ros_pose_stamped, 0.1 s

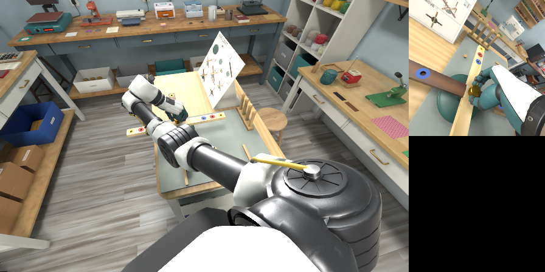R 566 -274 108, 0 0 -100, -51 -86 -1, 25, tips 16 27 124, 24 67 125, 7 67 125, -10 43 56, -22 42 51. Base. Head -37 52. Camera 55 -49 668, 49 -37 -79, -60 -80 0
pose: {position: {x: 0.5664, y: -0.2744, z: 0.1076}, orientation: {x: -0.964, y: 0.265, z: 0.000, w: 0.003}}
gripper: {position: 0.0250}
thumb: {thumb_x: 0.0162, thumb_y: 0.0267, thumb_z: 0.1244}
index: {index_x: 0.0241, index_y: 0.0668, index_z: 0.1252}
middle: {middle_x: 0.0066, middle_y: 0.0666, middle_z: 0.1248}
ring: {ring_x: -0.0097, ring_y: 0.0429, ring_z: 0.0559}
little: {little_x: -0.0216, little_y: 0.0415, little_z: 0.0514}
base: {forward: 0.0000, left: 0.0000, turn_left: 0.000}
head: {pan: -0.649, tilt: 0.900}

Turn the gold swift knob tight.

pose: {position: {x: 0.5661, y: -0.2742, z: 0.1087}, orientation: {x: -0.968, y: 0.253, z: 0.000, w: 0.003}}
gripper: {position: 0.0285}
thumb: {thumb_x: 0.0162, thumb_y: 0.0236, thumb_z: 0.1244}
index: {index_x: 0.0241, index_y: 0.0698, index_z: 0.1252}
middle: {middle_x: 0.0066, middle_y: 0.0696, middle_z: 0.1248}
ring: {ring_x: -0.0099, ring_y: 0.0423, ring_z: 0.0561}
little: {little_x: -0.0212, little_y: 0.0415, little_z: 0.0513}
base: {forward: -0.0001, left: -0.0001, turn_left: 0.000}
